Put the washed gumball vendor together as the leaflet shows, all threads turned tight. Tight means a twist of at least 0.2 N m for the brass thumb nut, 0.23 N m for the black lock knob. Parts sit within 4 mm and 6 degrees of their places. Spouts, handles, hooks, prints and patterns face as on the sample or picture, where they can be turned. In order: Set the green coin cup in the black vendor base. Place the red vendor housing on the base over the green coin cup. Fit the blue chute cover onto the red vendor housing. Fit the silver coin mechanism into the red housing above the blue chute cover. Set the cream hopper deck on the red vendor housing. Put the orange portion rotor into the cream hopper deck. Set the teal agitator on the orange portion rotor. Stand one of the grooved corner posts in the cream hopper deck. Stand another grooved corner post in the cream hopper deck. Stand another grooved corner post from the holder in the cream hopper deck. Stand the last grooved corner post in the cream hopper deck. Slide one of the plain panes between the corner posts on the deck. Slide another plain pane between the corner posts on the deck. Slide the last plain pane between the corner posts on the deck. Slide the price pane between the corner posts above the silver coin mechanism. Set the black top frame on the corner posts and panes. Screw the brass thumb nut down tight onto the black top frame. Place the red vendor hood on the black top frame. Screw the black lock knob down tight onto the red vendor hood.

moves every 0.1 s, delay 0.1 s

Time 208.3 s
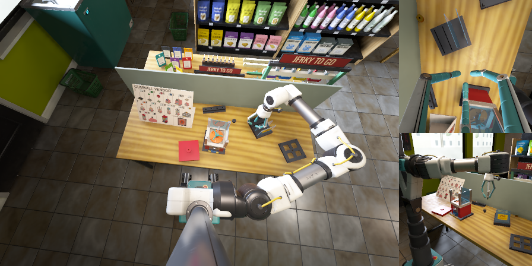C569 R591726357498600500450499414028t500479699i518510699m482510699e637645281

R552522520501459499500
R551522519501459499500
R547521518501462499500
R540520515501467499500
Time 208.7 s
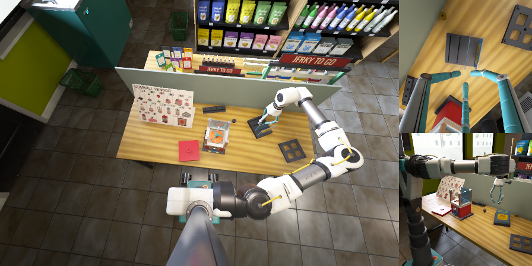C569 R610734365499600499499499400028t500479699i518510699m482510699e637648281

R529518511501476499500
R518515507501484499500
R508510502501492499500
R502504500
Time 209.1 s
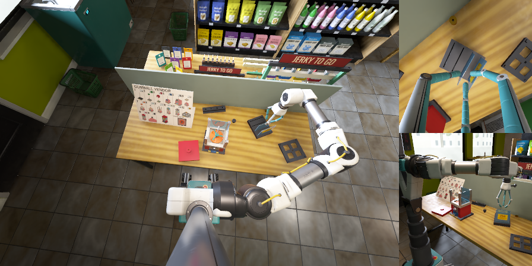C569 R622742369499600499533500406028t500479699i518510699m482510699e636650283

R500501499501499499500
R499499499
hold
hold
R499506499
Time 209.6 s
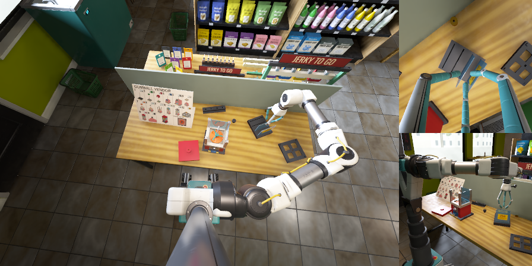C569 R623743370500600500535500406028t500479699i518510699m482510699e636651283

R499514498
R499523498
R498525499
R498522499e497505507
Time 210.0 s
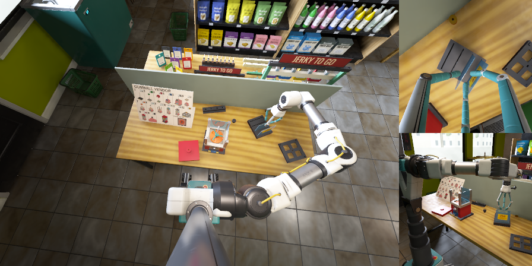C569 R623748369500600500534500406028t500479699i518510699m482510699e636652283

R498517499
R499510499
hold
hold
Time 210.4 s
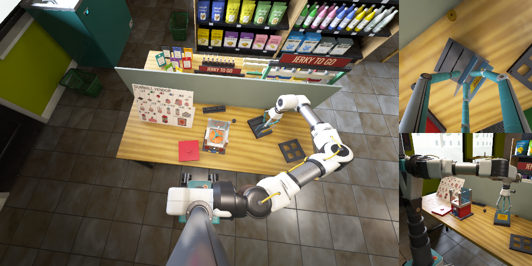C569 R623755369500600500534500406028t500479699i518510699m482510699e635654285

R499499499
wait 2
Rt500505500i496498500m504498500
hold
Rt500505500i496498500m503498500
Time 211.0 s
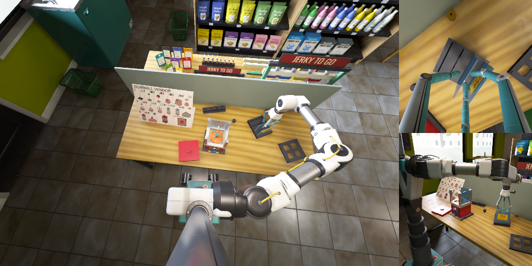C569 R623756369500600500534500406027t500481699i517510699m483510699e635654285

Rt500505500i496497500m503498500
Rt500505500i496497500m503498500
Rt500505500i496497500m503498500
Rt500505500i496498500m503498500
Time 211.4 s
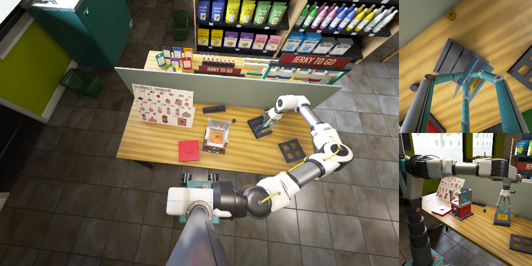C569 R623756369500600500534500406015t500487699i512507699m487508699e635654285

Rt500505500i496498500m503498500
Rt500505500i496498500m503498500
Rt500499500i501500500m504498500
Ri501500499m504497500
Rt500499499m505497500
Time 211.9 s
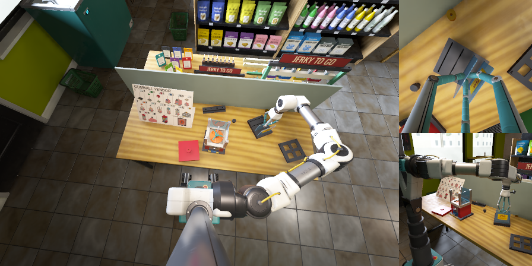C569 R623756370500600500534500406006t500492700i508506700m491506700e635654285

Rm505497500
Rt500502499i499499500m502498499
Rt500512496i487492495m513492493
Rt500522491i475485488m525485486
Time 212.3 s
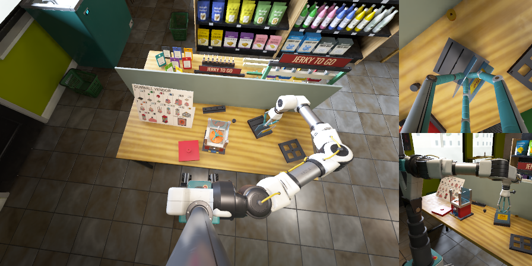C569 R623756369500600500534500406005t500490700i509505699m495504700e635654285

Rt500527487i469482482m532480480
Rt500526488i471482483m531480481
R499492499i471482483
R499483499m530480482
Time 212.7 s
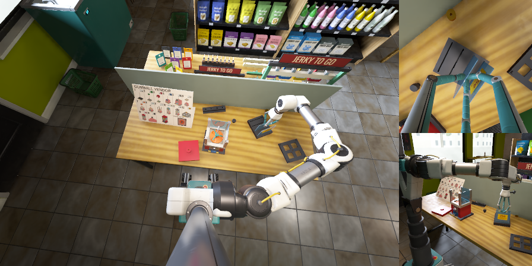C569 R623756369500600500534500406000t500494698i505504698m497504698e635654285

R494469498500498500500
R486457496500496500500
R474451494500493500500
R462451491500491500500
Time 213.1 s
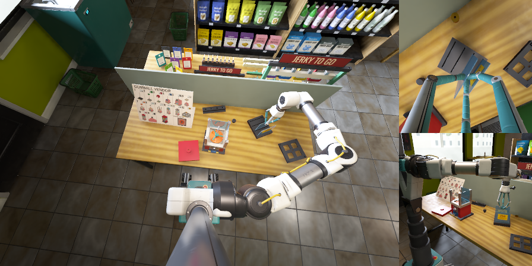C569 R620745369500600500537500407000t500494698i505504698m497504698e636651283

R455453489500489500500
R452454488499488500500
R451454488499487500500e497486504
R451454488499487500500e495482507
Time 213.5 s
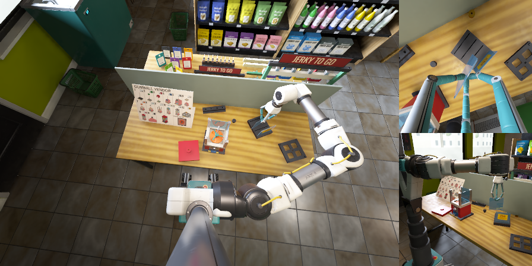C569 R605728366500600501550500413000t500494698i505504698m497504698e636647282

R451454488500487500500
R451455487499487500500
R451455488499487500500
R451455488499487500500
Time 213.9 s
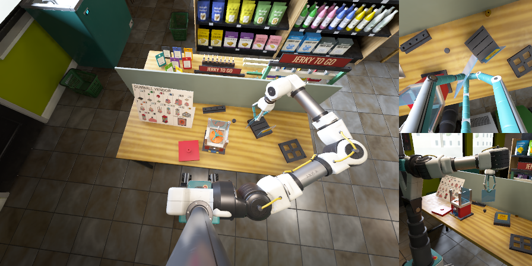C569 R588712362501600501563500423000t500494698i505504698m497504698e634640285

R451454489500487500500
R451454488500487501500t500524490m531480481
R451455488500487501500e484478517
R450456488500487500500
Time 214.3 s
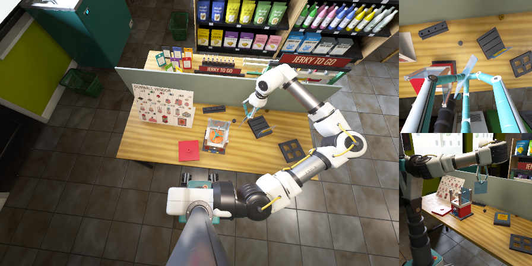C569 R570696358500600501575500434000t500494698i505504698m497504698e630634292

R448458487499487500500
R446462486499486500500
R444465486500485500500
R443467486500485500500e472478522
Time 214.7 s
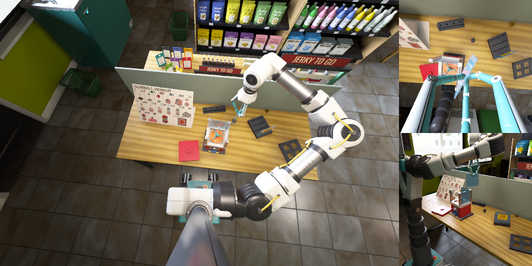C569 R552682354501600500585500448000t500494698i505504698m497504698e622625300

R442474486500485500500e469479522
R440487486500484501500e468484523
R442505486500484501500
R447521487499486501500
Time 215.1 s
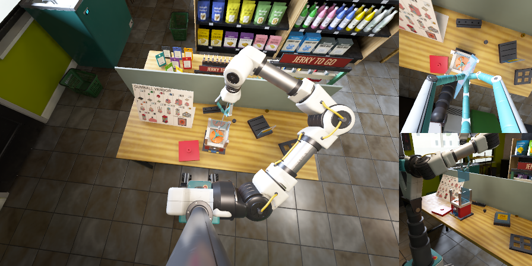C569 R531674349501600501594500465000t500494698i505504698m497504698e610616309

R456530489500489500500
R468530492500492500500
R479525494500495501500
R489518496500497501500
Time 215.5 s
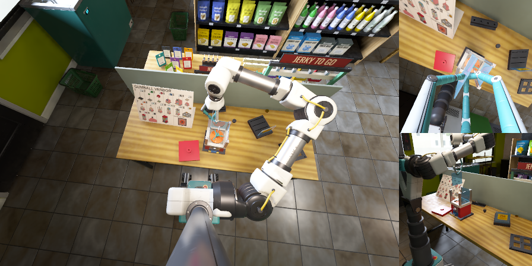C569 R517684346501600500598499478000t500494698i505504698m497504698e601618318

R494512497m531479480
R497506498
R498502499
hold
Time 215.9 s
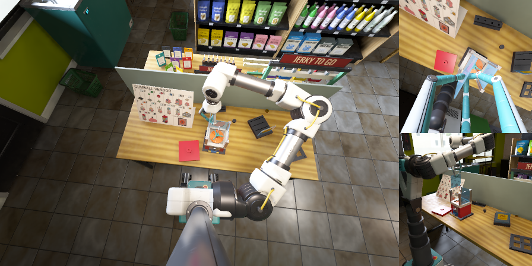C569 R515689345500600500598500480000t500494698i505504698m497504698e599620320

hold
R498500499501501500500
R498501498502502500500
R498504498502502499500
R498506498
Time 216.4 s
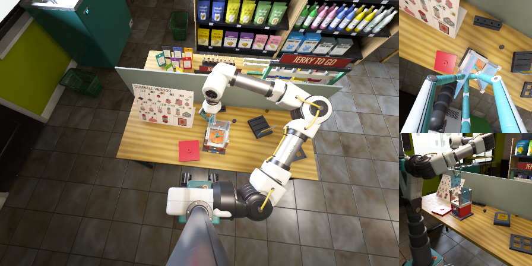C569 R515689346500600501598500480000t500494698i505504698m497504698e599620320

R498507499
R498507499
R499506499
R499506499e505501498
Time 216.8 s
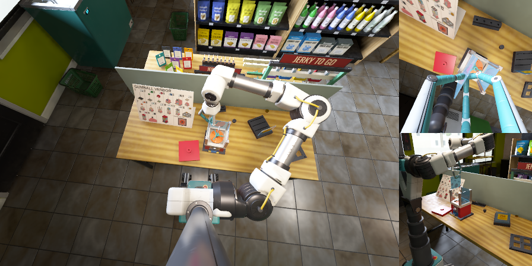C569 R515692346501600502598500478000t500494698i505504698m497504698e599621320

R499504499
hold
hold
Rt500523490
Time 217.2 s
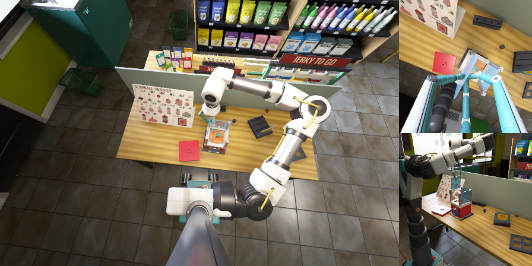C569 R515694346501600502598500478000t500494698i505504698m497504698e599621320

R499499499
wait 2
R499506499500501501500
R499513500499501501500
R500520500
R499524500t500523491m530481482
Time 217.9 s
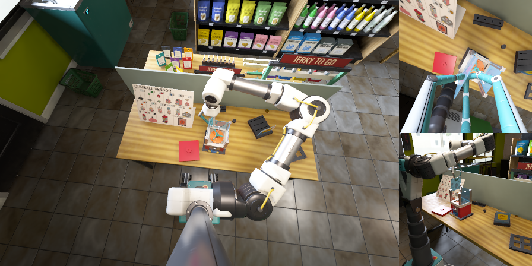C569 R515697346500600501597500477000t500494698i505503698m497504698e600622321

R499526499
R498527498
R499526499
R499527499
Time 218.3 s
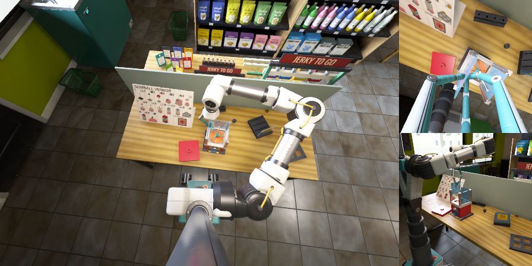C569 R515707346500600501597500477000t500494698i505503698m497504698e600627322

R499525499
R499523499
R499518499e501507501
R499515499
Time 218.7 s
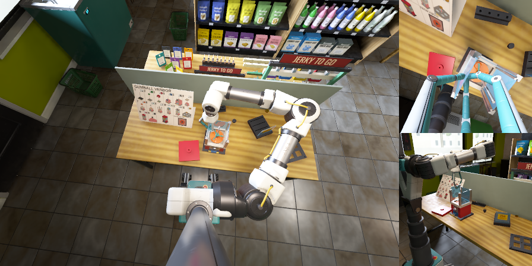C569 R515716346500600501597500477000t500494698i505503698m497504698e600632324

R499511499
R499509499
R499506499
hold
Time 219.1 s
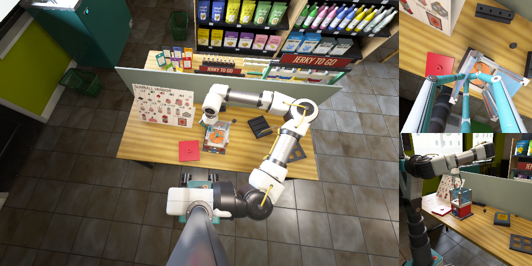C569 R515720346500600501597500477000t500494698i505503698m497504698e600633324

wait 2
Rt500512496i485491493m516490492
Rt500500499i499500500m500500501
Rt500499500i501500500m499500500
Rt500499500i501500500m499501500
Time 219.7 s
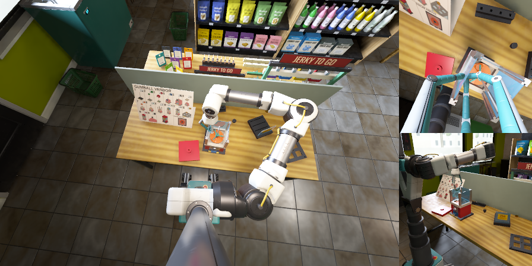C569 R515721346500600501597500477002t500492699i506504698m496505699e600634324

Rt500499500i501500500m499501499
Rt500498500i502501500m498501500
Rt500491500i508504500m490504500
Rt500489501i511505501m489505501
Ri508504501m490504501
hold
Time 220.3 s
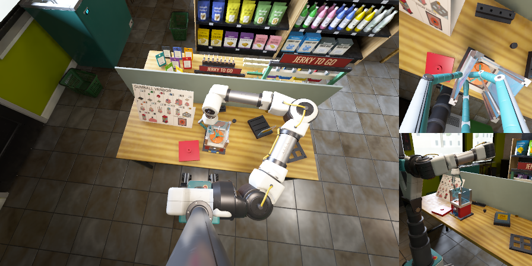C569 R515721346500600501597500477020t500483699i514508699m487509699e600634324

Rm498500500
hold
hold
hold
R499493499
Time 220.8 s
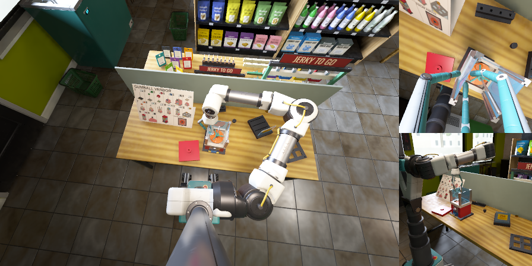C569 R515721346500600501597500477027t500479700i517510699m483510700e600634324

R499484499
R501470499500501500500
R506457500500502500500
R515449501500504500500
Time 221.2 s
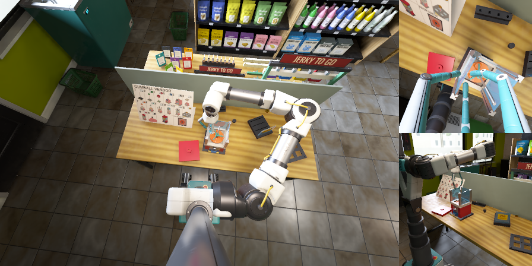C569 R515714346500600501597501477028t500479700i517510699m483510700e600632323

R526449502500507499500e522481478
R537459503500510499500e529486473
R547474505499512500500e535496469
R553493506499513500500e540507467
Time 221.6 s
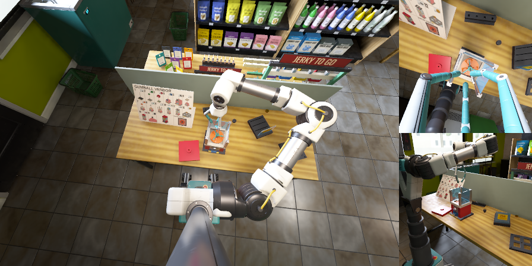C569 R526698347500600501595500468028t500479700i517510699m483510700e607625316

R556509507500514500500
R556520506500515499500
R555525506500515499500
R556526506500514499500
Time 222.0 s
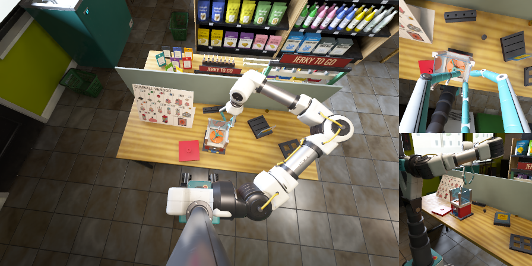C569 R543700349499600501589501454028t500479700i517510699m483510700e620629305

R556526506500514499500
R556525506500514500500e525517466
R555525506500514500500
R555525506500514499500
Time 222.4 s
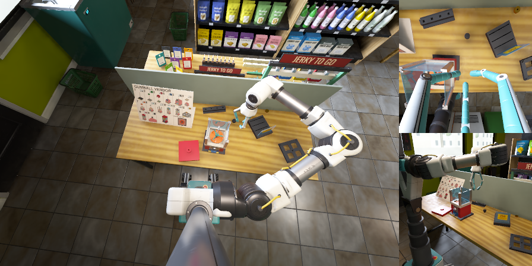C569 R564710352500600500579500438028t500479700i517510699m483510700e630637293

R555525506500514499500
R555526506500515499500
R556526506500515500500
R556525507501514499500
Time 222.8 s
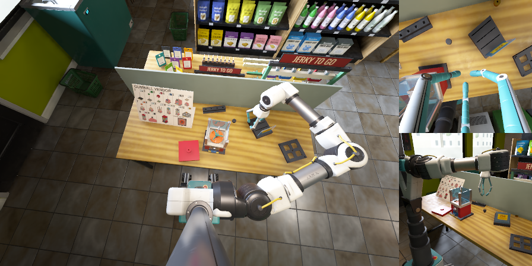C569 R584720354500600500566500425028t500479700i517510699m483510700e636642283

R556525506501514499500
R555525506501514499500e506509482
R555525507500515499500e505507487
R553525506500514499500e503506492
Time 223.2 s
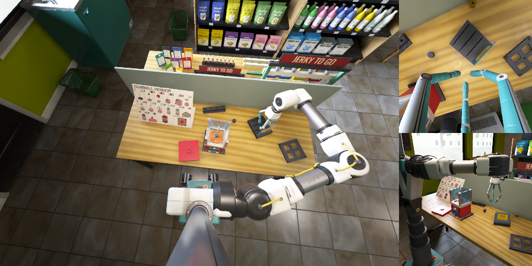C569 R607731357500600500550500413028t500479700i517510699m483510700e639647275

R549524506500513499500
R539522504501510500500
R526519502501507500500
R514513501
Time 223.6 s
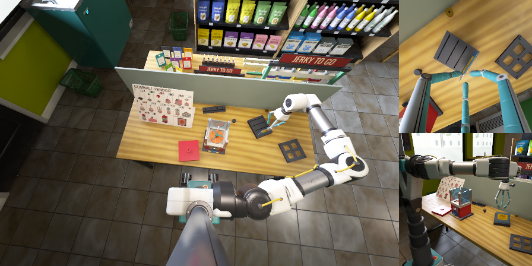C569 R624740359499600500536500407028t500479700i517510699m483510700e640649273

R505507500
hold
R499500499500500499500
hold
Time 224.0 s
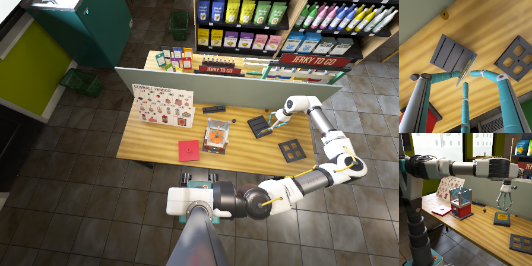C569 R626743360500600500534500406028t500479700i517510699m483510700e640651273

hold
hold
R498506498
R498514498
R499523498
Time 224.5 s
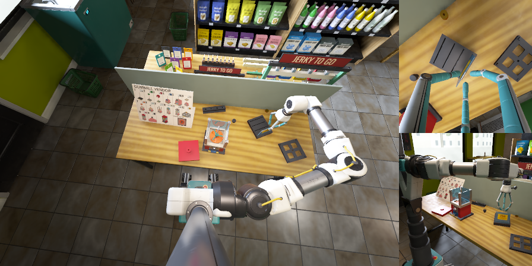C569 R626744360500600500534500406028t500479700i517510699m483510700e640651273

R499525499
R499523499
R499517499
R499510499
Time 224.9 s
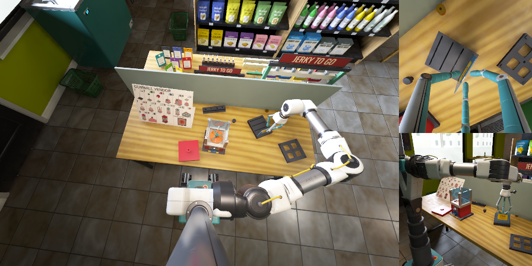C569 R626752359500600500534500406028t500479700i517510699m483510700e639653275

hold
R498500499
hold
hold
hold
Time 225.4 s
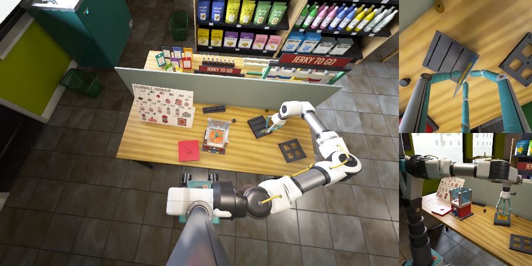C569 R626755359500600500534500406028t500479700i517510699m483510700e639654275

Rt500503500i498499500m502498500
Rt500505500i496498500m504497500
Rt500505500m504497500
Rt500505500i496498500m505498500
Rt500505500i496498500m505498500
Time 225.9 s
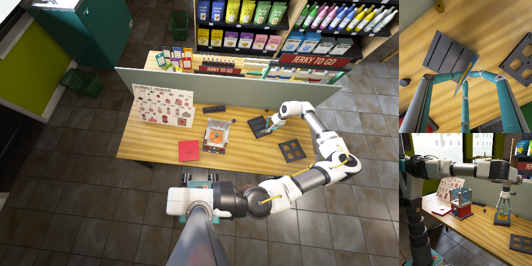C569 R626755359500600500534500406018t500485700i514508699m487507700e639654275

Rt500505500i496498500m505498500
Rt500505500i496498500m504497500
Rt500505500i496498500m504497500
Rt500505500i496497500m504497500
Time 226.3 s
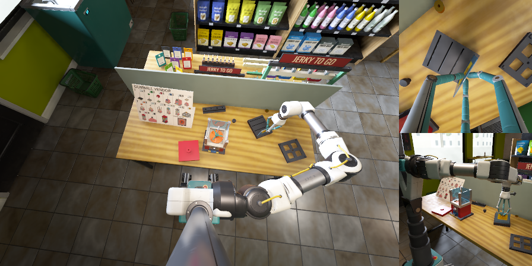C569 R626755359500600500534500406007t500491700i509506699m492505700e639654275

Rt500500499i496497500m500499500
Rt500500499i496497500
R499499499i495496499
Rt500512496i489493494m514492494
